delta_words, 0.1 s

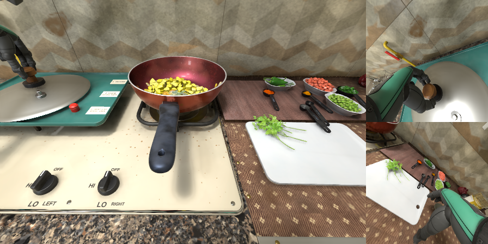R 451 201 174, 0 100 0, 0 0 100, 96, tips 15 -12 123, 21 106 124, 4 106 125, -13 107 122, -28 104 102. L -450 170 430, -1 100 0, 42 0 -91, 42, tips 16 -17 124, 24 -75 126, 6 -74 126, -10 -40 66, -21 -40 59. Base. Head 0 24. Camera 306, 0 65 76, 100 0 0

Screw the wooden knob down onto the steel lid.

R right 0 L right 0 close 9t499496500i500506500m500506500r500500500l500500500 B500500500
